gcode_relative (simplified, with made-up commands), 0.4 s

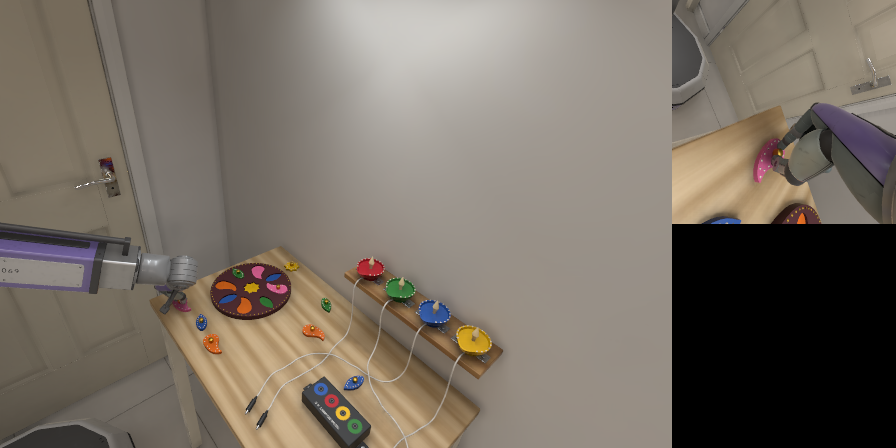R 528 -55 25, 34 15 -93, -40 92 0, 0, tips 15 34 121, 17 57 121, 6 33 80, -8 30 73, -17 32 64. Base. Camera 293 -934 825, 59 61 -53, 75 -66 8

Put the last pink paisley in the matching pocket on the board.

G91 G1 X52.8 Y-1.9 Z33.4 A-0.1 B0.1 C-6.6 S0.0
M100 (middle) 0.6 -0.6 -3.8
M100 (ring) 0.1 -0.6 -3.2
M100 (little) -0.1 -0.5 -1.3
